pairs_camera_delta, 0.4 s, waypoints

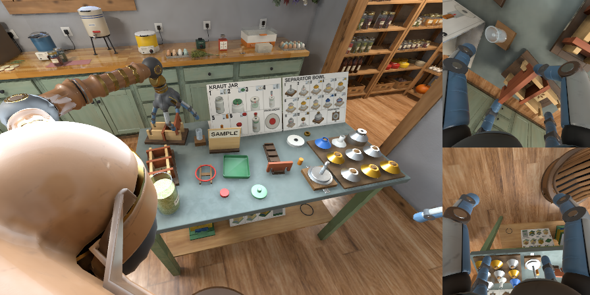R 608 227 422, 0 72 70, -79 -42 44, 195, tips 0 -110 179, 109 0 179, 0 109 179, -109 0 179. L -241 -147 952, 14 62 77, -1 78 -63, 105, tips 0 62 178, 116 0 176, 0 -63 178, -122 0 175. Base. Head 37 44. Camera 689, 0 -72 -70

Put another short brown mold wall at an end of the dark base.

R: position x=+0 y=+0 z=+0 rotation rx=+0.1 ry=+0.0 rz=+0.0 ring ring_x=+0 ring_y=+0 ring_z=+0 | L: position x=+0 y=+2 z=+9 rotation rx=-5.3 ry=+0.6 rz=+0.6 grip=-15 thumb thumb_x=+0 thumb_y=-22 thumb_z=-6 index index_x=+0 index_y=+0 index_z=+0 middle middle_x=+0 middle_y=+32 middle_z=-9 ring ring_x=+0 ring_y=+0 ring_z=+0 | base forward=+0 left=+0 turn_left=+0.0
